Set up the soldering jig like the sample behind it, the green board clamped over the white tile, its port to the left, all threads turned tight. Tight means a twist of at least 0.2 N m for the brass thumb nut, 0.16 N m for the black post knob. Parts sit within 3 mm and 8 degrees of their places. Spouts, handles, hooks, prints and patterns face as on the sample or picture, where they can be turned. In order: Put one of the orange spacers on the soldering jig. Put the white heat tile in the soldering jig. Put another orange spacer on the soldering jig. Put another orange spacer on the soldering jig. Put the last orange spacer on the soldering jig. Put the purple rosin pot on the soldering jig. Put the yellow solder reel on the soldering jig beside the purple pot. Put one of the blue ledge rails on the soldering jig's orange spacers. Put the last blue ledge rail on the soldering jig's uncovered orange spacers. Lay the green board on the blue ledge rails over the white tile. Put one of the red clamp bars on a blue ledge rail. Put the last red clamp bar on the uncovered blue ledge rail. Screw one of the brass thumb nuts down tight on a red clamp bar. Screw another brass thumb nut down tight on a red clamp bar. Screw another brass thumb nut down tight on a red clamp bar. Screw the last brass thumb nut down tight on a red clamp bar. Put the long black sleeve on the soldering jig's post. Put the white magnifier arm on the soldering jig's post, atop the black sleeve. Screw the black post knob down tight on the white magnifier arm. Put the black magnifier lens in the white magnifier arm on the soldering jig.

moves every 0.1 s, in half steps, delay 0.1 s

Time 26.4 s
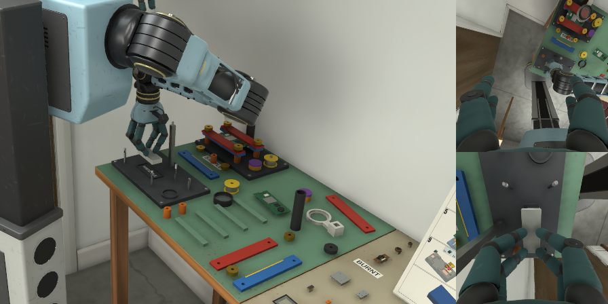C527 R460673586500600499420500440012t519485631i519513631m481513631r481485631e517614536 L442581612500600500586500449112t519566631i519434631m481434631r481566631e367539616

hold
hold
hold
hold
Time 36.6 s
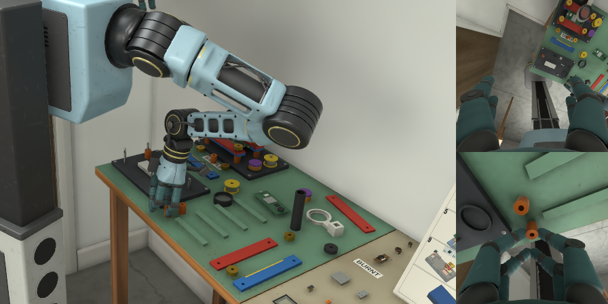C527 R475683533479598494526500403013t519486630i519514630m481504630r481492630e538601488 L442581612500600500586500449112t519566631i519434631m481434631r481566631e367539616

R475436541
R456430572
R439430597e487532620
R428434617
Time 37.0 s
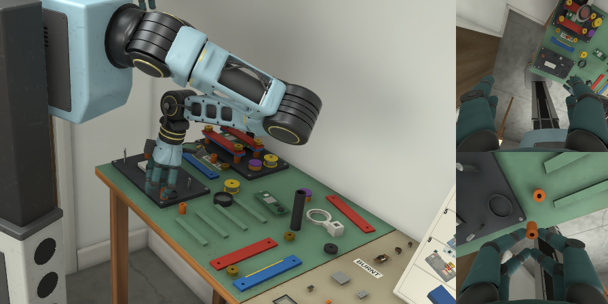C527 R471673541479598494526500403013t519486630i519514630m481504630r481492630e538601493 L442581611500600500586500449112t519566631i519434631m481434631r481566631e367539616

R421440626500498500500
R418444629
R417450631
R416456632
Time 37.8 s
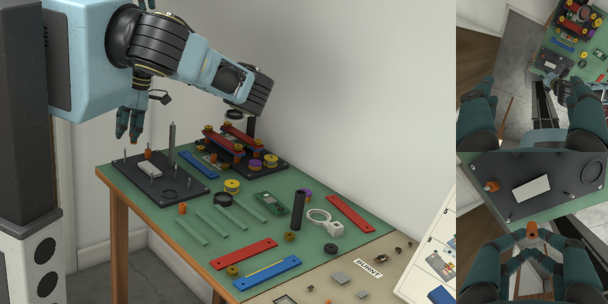C527 R446659581480598493528499404012t519486630i519514630m481503630r481493630e520608537 L442581612500600500586500449112t519566631i519434631m481434631r481566631e367539616

R463538560t500516493i500475487m500477485r500524486
R481546534t500516492i500474486m500476484r500525485
R492544514t500517492i500474486m500475484
R499532502
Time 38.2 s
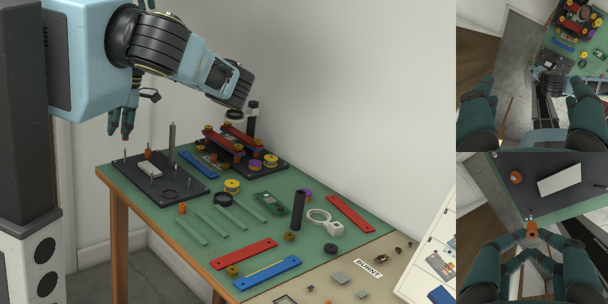C527 R440664591480598493528499404011t519487630i519514630m481503630r481493630e510609546 L442581612500600500586500449112t519566631i519434631m481434631r481566631e367539616

Rt500514495i500477489m500478487r500521488
R501506498500500500500t500508497i500485493m500486492r500514493
R501502498t500506498i500488495m500489494r500510495
hold
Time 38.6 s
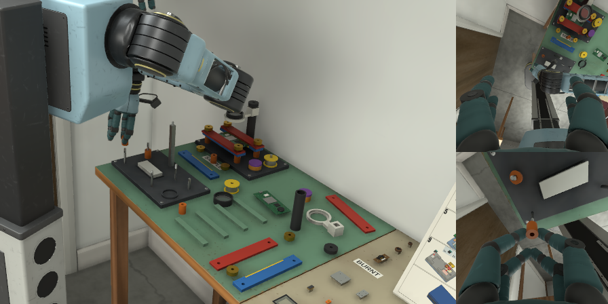C527 R440667591480598494528500404012t519486630i519514630m481504630r481493630e509610545 L442581612500600500586500449112t519566631i519434631m481434631r481566631e367539616

Rr500511495
hold
hold
R501498496
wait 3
R500504497
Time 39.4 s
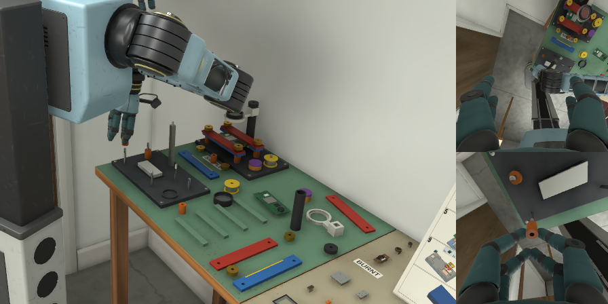C527 R440667591480598493528499404012t519486630i519514630m481504630r481492630e509610545 L442581612500600500586500449112t519566631i519434631m481434631r481566631e367539616

R500510497
R498514496
R498516496
R500518497
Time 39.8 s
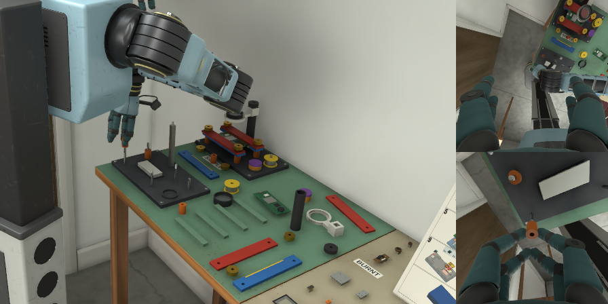C527 R440669591480598493528499404012t519486630i519514630m481504630r481492630e509611545 L442581612500600500586500449112t519566631i519434631m481434631r481566631e367539616

R500518497
R501522498
R501524498
R501534498
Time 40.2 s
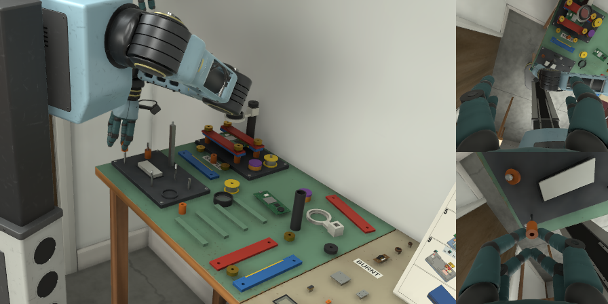C527 R440672591480598493528499404012t519486630i519514630m481504630r481492630e508612545 L442581612500600500586500449112t519566631i519434631m481434631r481566631e367539616

R500542497
R501542496
R500536497
R501524498
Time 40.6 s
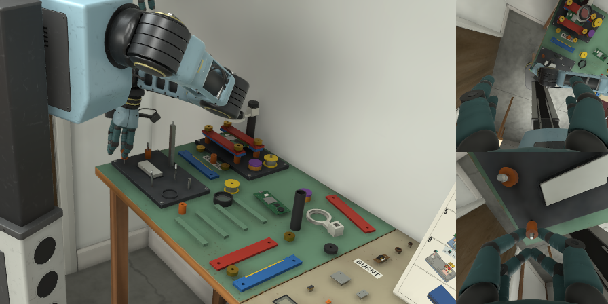C527 R440678591480598493528499404012t519486630i519514630m481504630r481492630e507614544 L442581612500600500586500449112t519566631i519434631m481434631r481566631e367539616

R501518498
R500512497
R500510497
hold
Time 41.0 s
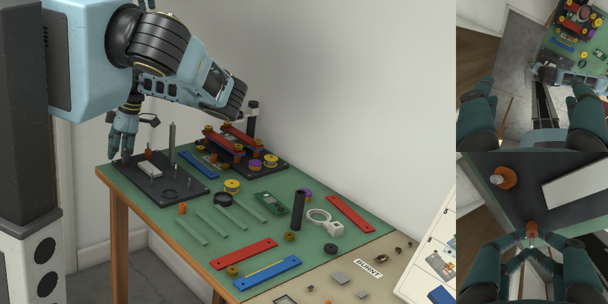C527 R440681591480598493528499404012t519486630i519514630m481504630r481492630e507615543 L442581612500600500586500449112t519566631i519434631m481434631r481566631e367539616

hold
Rt500509497i500485494m500486493r500514493
Rt500511496i500483493m500483491r500517492
Rt500513495i500480491m500481489r500519490
Rt500514494i500477489m500479487r500522488
Rt500511495i500481492m500483490r500518491
Rt500504498i500494497m500494497r500506497
Rt500498500i500501500m500501500r500498500
Rt500496500i500504500m500503500r500496500
Rt500495500i500505500m500505500r500495500
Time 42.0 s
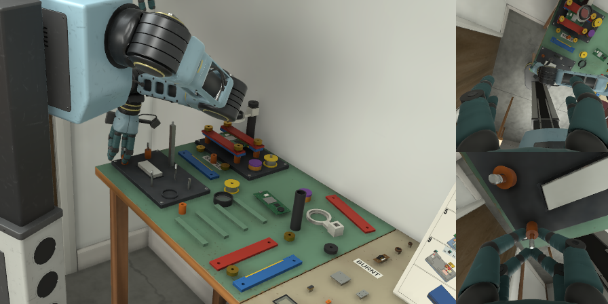C527 R440682591480598494528499404014t519485630i519515630m481505630r481491630e506615543 L442581612500600500586500449112t519566631i519434631m481434631r481566631e367539616

Rt500492500i500508500m500515500r500490500
Rt500495501i500505501r500490501
R500498497t500498501i500502501
hold
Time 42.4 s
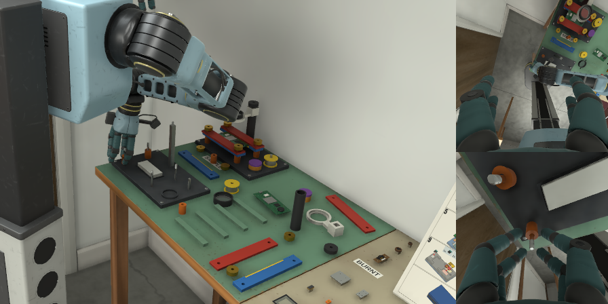C527 R440682591480598493528499404028t519478630i519522631m481517631r481482631e506615543 L442581612500600500586500449112t519566631i519434631m481434631r481566631e367539616

Rm500503500
hold
Rr500499500
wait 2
R500480497r500499500
R501460496
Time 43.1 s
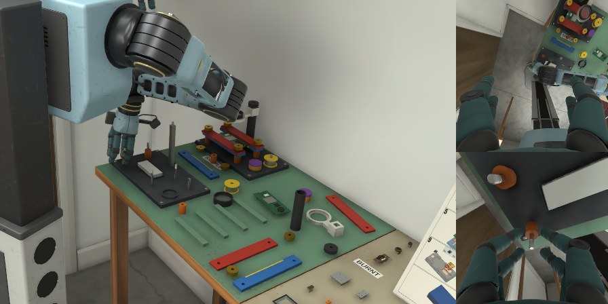C527 R440682591480598493528499404026t519479631i519521631m481521631r481479631e506615543 L442581612500600500586500449112t519566631i519434631m481434631r481566631e367539616

R510436487
R521422473500498500500
R545420446500496500500
R566426417500494500500
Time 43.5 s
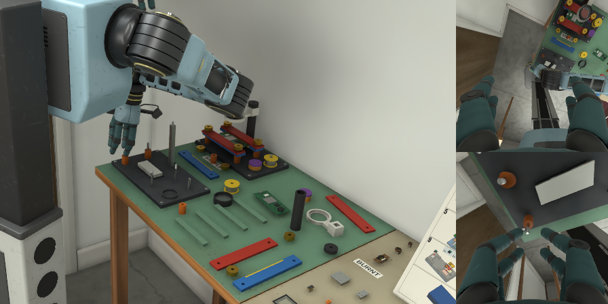C527 R441672589480598494528500404026t519479631i519521631m481521631r481479631e510613543 L442581612500600500586500449112t519566631i519434631m481434631r481566631e367539616

R586442394500492500500
R598458379500492500500
R604474371497490500500
R605488367497490500500
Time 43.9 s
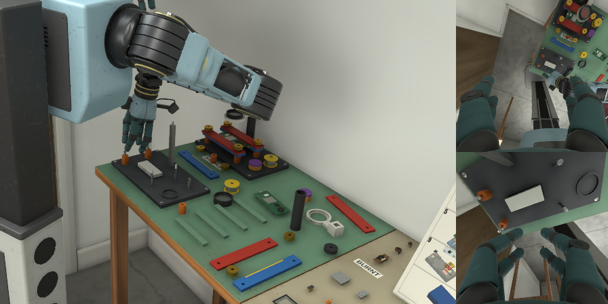C527 R455663573480598494532501405026t519479631i519521631m481521631r481479631e524608532 L442581612500600500586500449112t519566631i519434631m481434631r481566631e367539616

R605500367497490500500
R604512368497490500500
R599526374498492499500
R589540387498492499500
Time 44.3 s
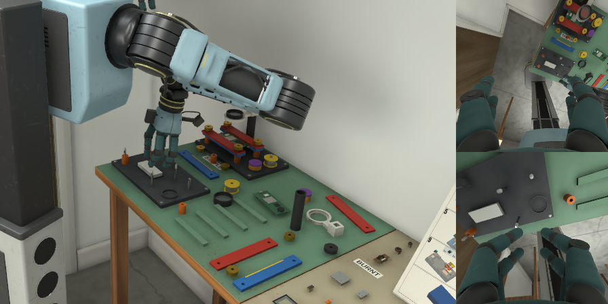C527 R472663553479598493536501407026t519479631i519521631m481521631r481479631e537602508 L442581612500600500586500449112t519566631i519434631m481434631r481566631e367539616

R571556411498494499500
R548566436497494500500
R527562463
R514552483498498499500
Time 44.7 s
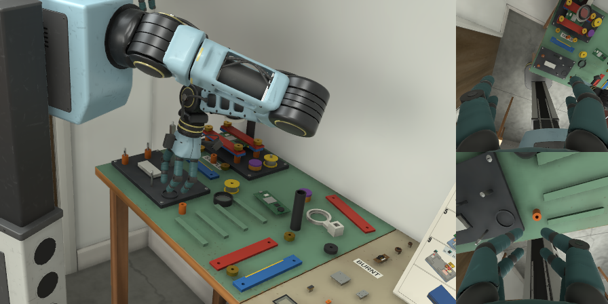C527 R483672540479598492539501408026t519479631i519521631m481521631r481479631e540595488 L442581611500600500586500449112t519566631i519434631m481434631r481566631e367539616

R503532492
hold
hold
hold
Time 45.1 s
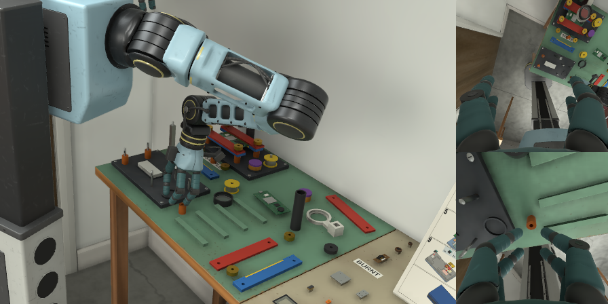C527 R484677538480598491540500408026t519479631i519521631m481521631r481479631e539596487 L442581612500600500586500449112t519566631i519434631m481434631r481566631e367539616

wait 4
R497500500
hold
hold
hold
R497506500
R497514500
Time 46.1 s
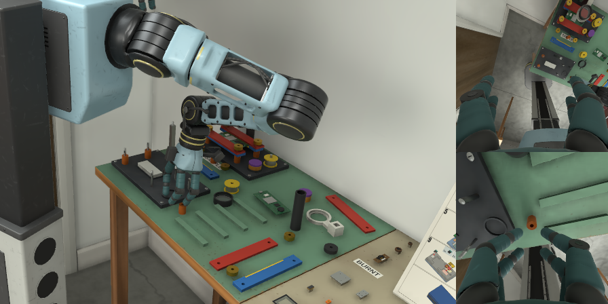C527 R484678538480598491540500408026t519479631i519521631m481521631r481479631e539597487 L442581612500600500586500449112t519566631i519434631m481434631r481566631e367539616

R497522500
R498526499
R498526499
R498524499
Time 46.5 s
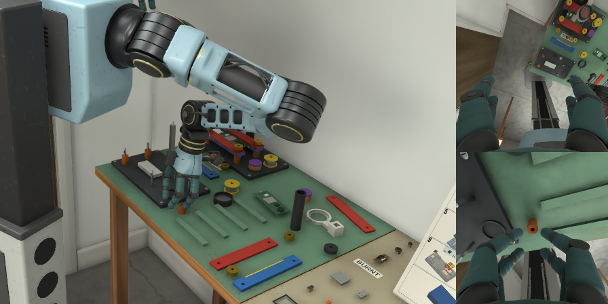C527 R484681539480598491540500408026t519479631i519521631m481521631r481479631e539598488 L442581612500600500586500449112t519566631i519434631m481434631r481566631e367539616

R498516499
R498512499
hold
hold
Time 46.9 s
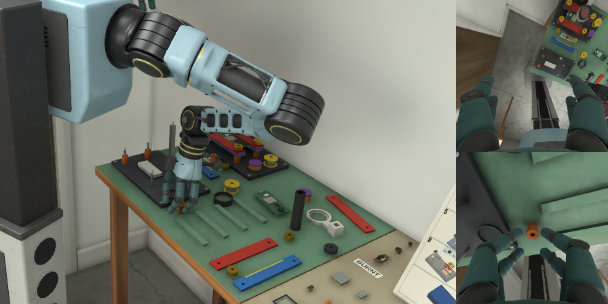C527 R484684539480598491540500408026t519479631i519521631m481521631r481479631e538599489 L442581612500600500586500449112t519566631i519434631m481434631r481566631e367539616

R498500499
Rt500505500i500494500m500496500r500505500
hold
Rt500505500r500505500
Rt500505500i500494500m500496501r500505500
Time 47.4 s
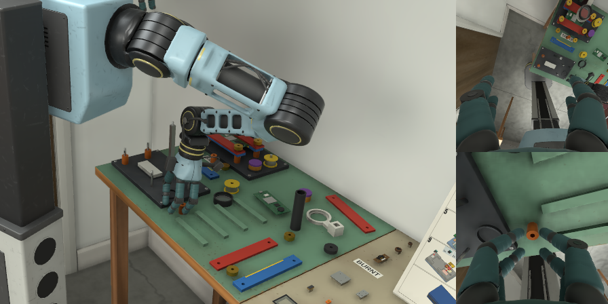C527 R484684539480598491540500408020t519482631i519518631m481519631r481481631e538600489 L442581612500600500586500449112t519566631i519434631m481434631r481566631e367539616

Rt500505500i500494500m500496501r500505500
Rt500499500i500499500r500505500
Rt500499500m500495500r500505500
Rm500494500r500505500
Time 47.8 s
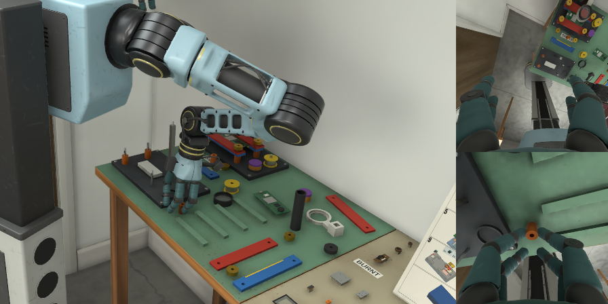C527 R484684539480598491540500408015t519485632i519515632m481515631r481487631e538600489 L442581612500600500586500449112t519566631i519434631m481434631r481566631e367539616

Rm500494500r500505500
Rm500494500r500505500
Rm500494500r500505500
Rt500506498i500491497m500494497r500506497
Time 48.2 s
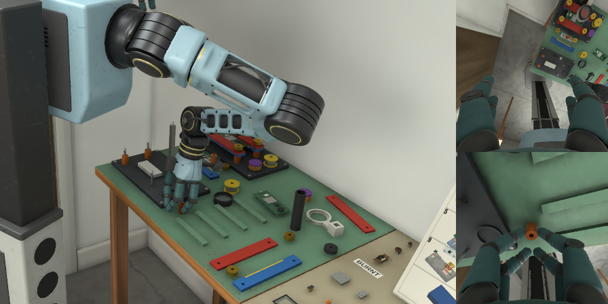C527 R484684539480598491540500408016t519483632i519516632m481509632r481492631e538600489 L442581612500600500586500449112t519566631i519434631m481434631r481566631e367539616

Rt500513495i500481492m500484491r500515491
Rt500519491i500472485m500476484r500524484
Rt500519491i500471484m500475484r500525484
hold
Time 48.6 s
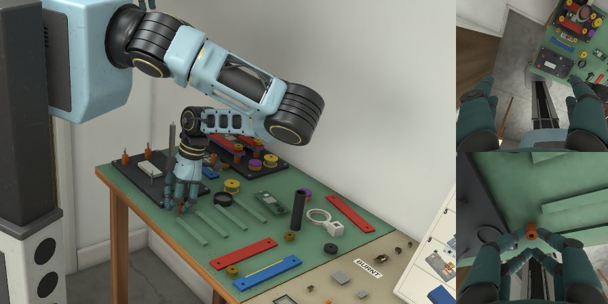C527 R484684539480598491540500408012t519486630i519514631m481505630r481495630e538600489 L442581612500600500586500449112t519566631i519434631m481434631r481566631e367539616

Ri500471484
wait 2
R498484499
R498466503500498500500
R495448519500496500500
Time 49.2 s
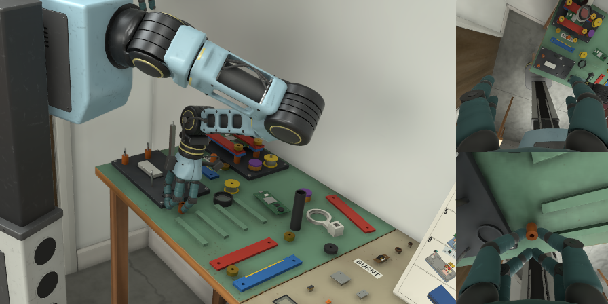C527 R484683539480598491540500408011t519486630i519513631m481505630r481495630e538600489 L442581612500600500586500449112t519566631i519434631m481434631r481566631e367539616

R491436541500492500500e507490536
R484428572498488499500e507498569
R480422596498482499500
R476424611500480497500
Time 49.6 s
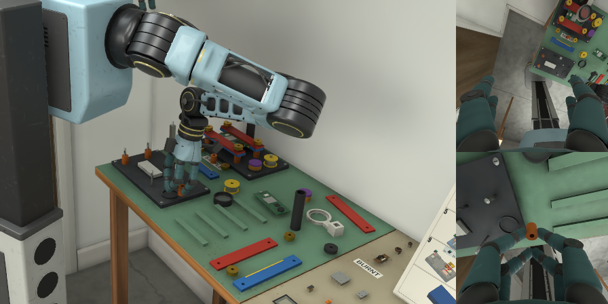C527 R482673546481598490544500410011t519486630i519513631m481505630r481495630e539598492 L442581611500600500586500449112t519566631i519434631m481434631r481566631e367539616

R475428615500478497500
R476444608500482497500
R478462595500484500500
R483490573500488500500
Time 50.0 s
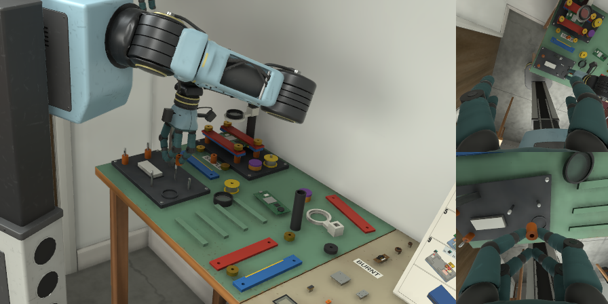C527 R479663564483598487554498416011t519486630i519513631m481505630r481495630e538599510 L442581612500600500586500449112t519566631i519434631m481434631r481566631e367539616

R488514551
R492528529
R494532513
R498524503
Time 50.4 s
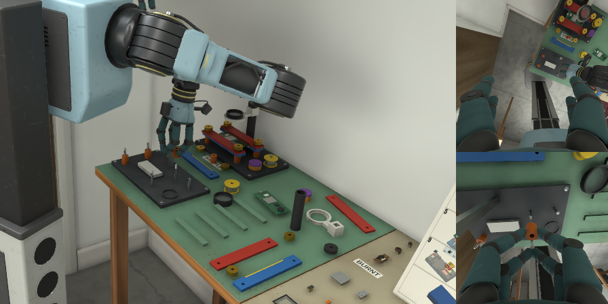C527 R477665572484598486557498418011t519486630i519513631m481505630r481495630e534601520 L442581612500600500586500449112t519566631i519434631m481434631r481566631e367539616

hold
hold
hold
hold
R501504498
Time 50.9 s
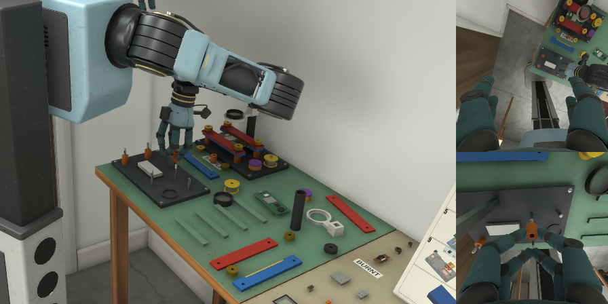C527 R477667572484598487557498418011t519486630i519513631m481505630r481495630e533602521 L442581612500600500586500449112t519566631i519434631m481434631r481566631e367539616

R501510498
R501514498
R498516499
R498518499
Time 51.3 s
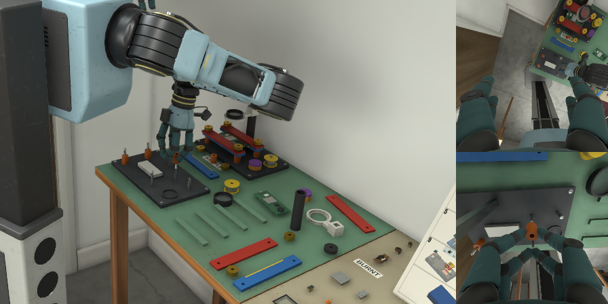C527 R477669572484598487557498418011t519486630i519513631m481505630r481495630e533603520 L442581612500600500586500449112t519566631i519434631m481434631r481566631e367539616

R498520499
R500522497
R500524497
R498534499
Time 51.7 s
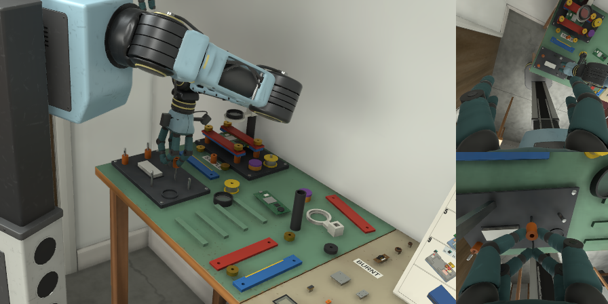C527 R477672572484598487557498418011t519486630i519513631m481505630r481495630e533604520 L442581612500600500586500449112t519566631i519434631m481434631r481566631e367539616

R498542499
R498542499
R498534499
R501524498
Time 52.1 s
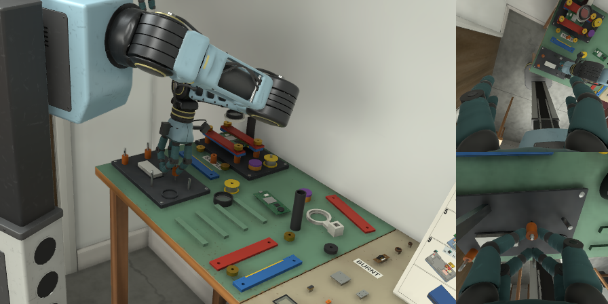C527 R477678572483598486557498418011t519486630i519513631m481505630r481495630e531606521 L442581612500600500586500449112t519566631i519434631m481434631r481566631e367539616

R500518497t500517493i500470483
R500512497
R498510499
hold
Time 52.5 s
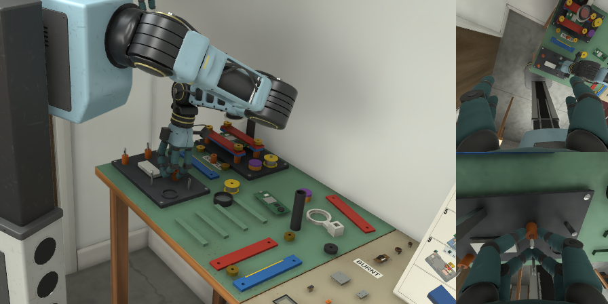C527 R477681572484598487557498418011t519486630i519513631m481505630r481495630e531607520 L442581612500600500586500449112t519566631i519434631m481434631r481566631e367539616

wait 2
Rt500513495i500477489m500481489r500519489
Rt500505499i500492497m500493497r500507497
Rt500499500i500501500m500501500r500499500
Rt500497500i500503500m500503500r500497500
Rt500495500i500505500m500505500r500495500
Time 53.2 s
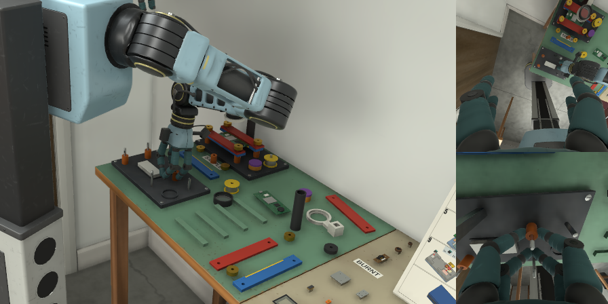C527 R477682572484598487557499418014t518485631i519515631m481507631r481494630e530608521 L442581612500600500586500449112t519566631i519434631m481434631r481566631e367539616

Rt500491500i500507499m500512500r500487500
Rt500493500m500512500
Rt500499500i500503500r500490501
Rm500505500
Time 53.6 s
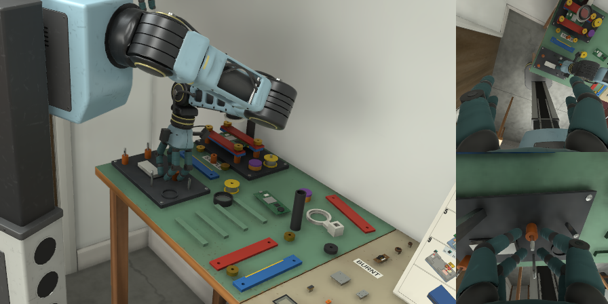C527 R477682572484598487557498418028t518477631i519521631m481517631r481483631e530608521 L442581612500600500586500449112t519566631i519434631m481434631r481566631e367539616

hold
hold
Rr500499500
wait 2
R500482497t500499500m500501500r500499500
R501462498
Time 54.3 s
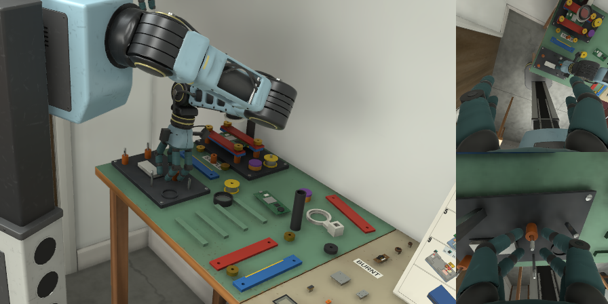C527 R477682572484598487557498418026t518479631i519521631m481520631r481479631e530608521 L442581612500600500586500449112t519566631i519434631m481434631r481566631e367539616

R512440497501504498500
R528428497502508497500
R556426503505514494500
R579436516506520489500
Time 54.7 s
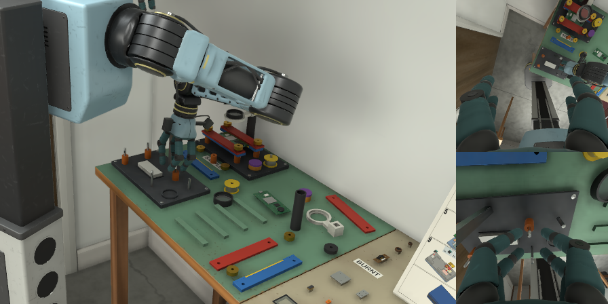C527 R480673572484598488555499417027t518478631i519521631m481521631r481479631e533605519 L442581612500600500586500449112t519566631i519434631m481434631r481566631e367539616

R589454542507524488500
R585476570507528488500
R570496601507532485500
R553512621508532483500
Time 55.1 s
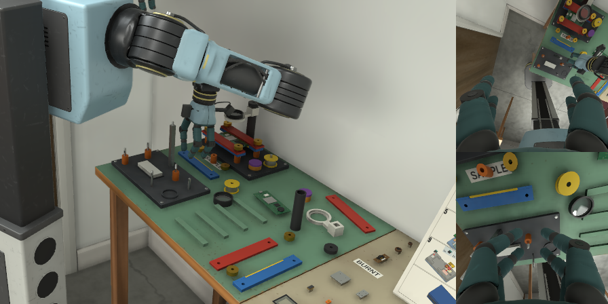C527 R493666580489599494543499410027t518478631i519521631m481521631r481479631e536599516 L442581611500600500586500449112t519566631i519434631m481434631r481566631e367539616

R535524627508532483500
R523532623507528485500
R513540602506522487500
R510546577506518489500
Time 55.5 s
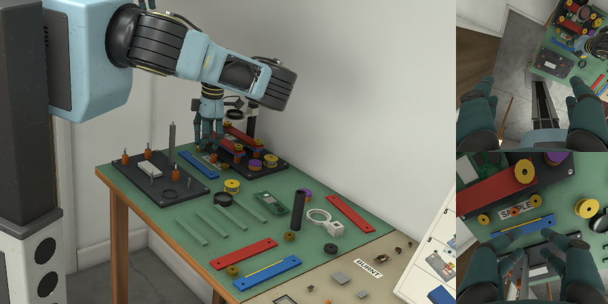C527 R500670599496600497528499404027t518478631i519521631m481521631r481479631e530601528 L442581612500600500586500449112t519566631i519434631m481434631r481566631e367539616

R506546548
R504542524504506495500
R501530508
hold
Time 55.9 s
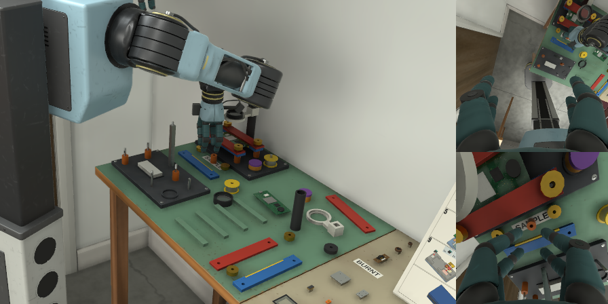C527 R501677607499600499522499402027t518478631i519521631m481521631r481479631e524603536 L442581612500600500586500449112t519566631i519434631m481434631r481566631e367539616

R498506499
hold
hold
hold
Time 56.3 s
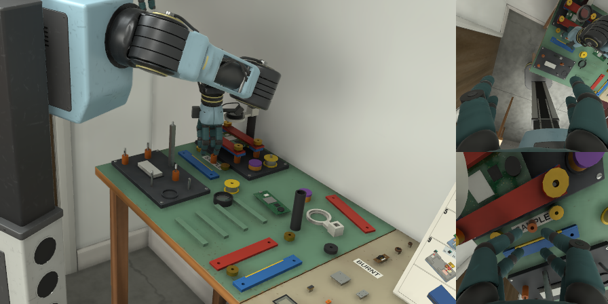C527 R501678608500600500522500402027t518478631i519521631m481521631r481479631e523604537 L442581612500600500586500449112t519566631i519434631m481434631r481566631e367539616

R500506497
R500512497
R500520497
R497524498
R497524498
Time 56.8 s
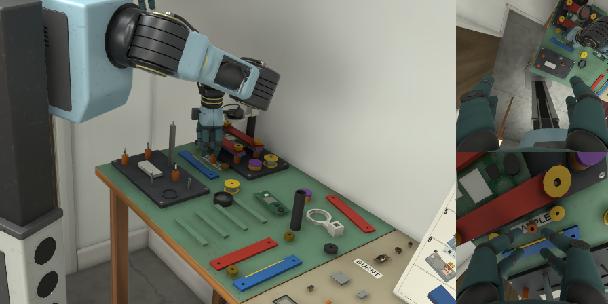C527 R501680608500600500522500402027t518478631i519521631m481521631r481479631e522605537 L442581612500600500586500449112t519566631i519434631m481434631r481566631e367539616

R497520498
R498514499
R500510497
hold
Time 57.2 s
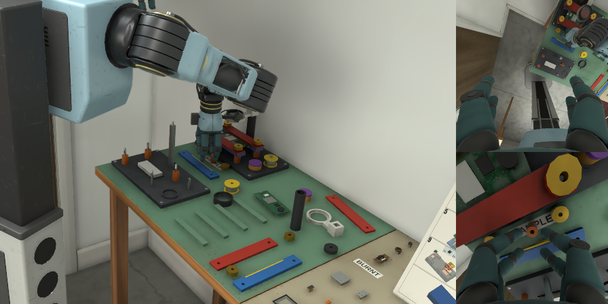C527 R500684608500600500522500402027t518478631i519521631m481521631r481479631e521606537 L442581612500600500586500449112t519566631i519434631m481434631r481566631e367539616

hold
hold
Rt500504500i500495500m500496500r500505500
hold
Rt500504500i500495500m500496500r500505500
